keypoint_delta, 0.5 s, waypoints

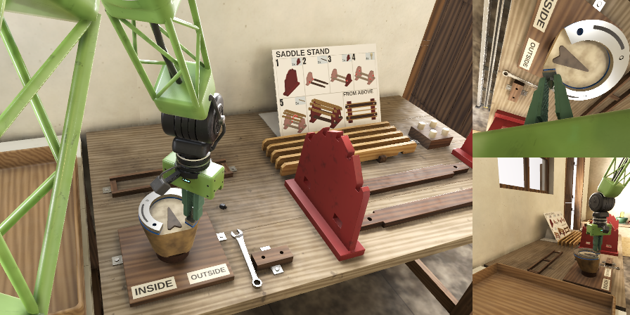R -51 564 580, 0 100 0, -89 0 46, 12. Base. Camera 692, 4 57 82, 100 -7 0

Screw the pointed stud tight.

R500500500477500495523500505 B500500500
